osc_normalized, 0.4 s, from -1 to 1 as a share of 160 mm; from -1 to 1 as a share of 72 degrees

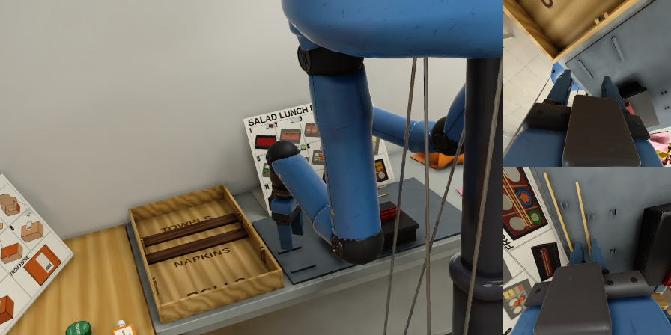R 555 -49 918, 0 0 -100, -100 0 0, 16. L 340 239 951, 0 0 -100, 71 -70 0, 60. Base. Camera -873 639 1762, 87 -23 -43, -31 -94 -12

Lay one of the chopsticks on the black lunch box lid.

[-0.006, -0.011, -0.189, 0.000, 0.000, 0.000, 0.65, 0.000, 0.000, 0.000, 0.000, 0.000, 0.000, -0.28, 0.000, 0.000, 0.000]
